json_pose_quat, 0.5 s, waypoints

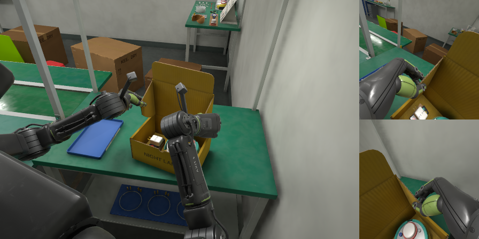R 606 -119 227, 67 35 -65, 50 -87 4, 0, tips 19 40 124, 24 58 127, 6 53 124, -10 43 56, -22 42 51. L 594 130 227, 70 -31 -65, -44 -90 -3, 0, tips 18 -37 124, 25 -55 126, 6 -49 124, -10 -43 56, -22 -41 51. Base. Camera 2 -298 716, 72 33 -62, 44 -90 4
{"right": {"position": [0.606, -0.119, 0.227], "rotation": [0.089, -0.876, -0.243, -0.406], "gripper": 0.000, "thumb": [0.019, 0.040, 0.124], "index": [0.024, 0.058, 0.127], "middle": [0.006, 0.053, 0.124], "ring": [-0.010, 0.043, 0.056], "little": [-0.022, 0.042, 0.051]}, "left": {"position": [0.594, 0.130, 0.227], "rotation": [0.079, 0.882, -0.211, 0.413], "gripper": 0.000, "thumb": [0.018, -0.037, 0.124], "index": [0.025, -0.055, 0.126], "middle": [0.006, -0.049, 0.124], "ring": [-0.010, -0.043, 0.056], "little": [-0.022, -0.041, 0.051]}, "base": [0.000, 0.000, 0.000]}

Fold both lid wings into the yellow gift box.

{"right": {"position": [0.561, -0.122, 0.163], "rotation": [0.072, -0.812, -0.278, -0.508], "thumb": [0.015, 0.056, 0.118], "index": [0.022, 0.044, 0.122], "middle": [0.006, 0.049, 0.123], "ring": [-0.011, 0.043, 0.056], "little": [-0.021, 0.042, 0.051]}, "left": {"position": [0.551, 0.131, 0.166], "rotation": [0.056, 0.820, -0.246, 0.514], "thumb": [0.014, -0.053, 0.118], "index": [0.022, -0.043, 0.122], "middle": [0.006, -0.046, 0.123], "little": [-0.021, -0.040, 0.052]}}
